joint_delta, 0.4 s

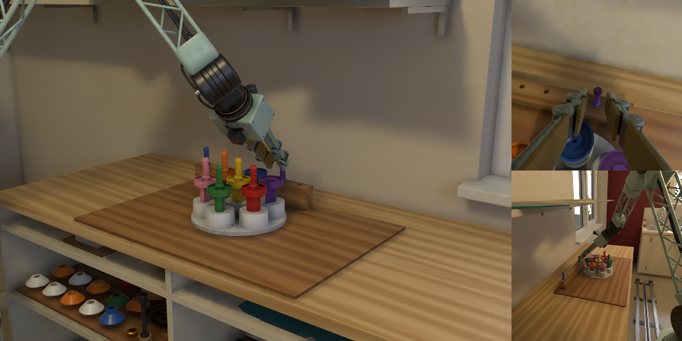R joints 56 32 112 78 40 -126, 657 -556 1016, 72 7 -69, 9 -100 0, 32. Torso joints 43. Base. Camera -573 -1493 1423, 75 61 -27, 63 -78 0

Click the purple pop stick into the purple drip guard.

R487524497533489470500 B500500500
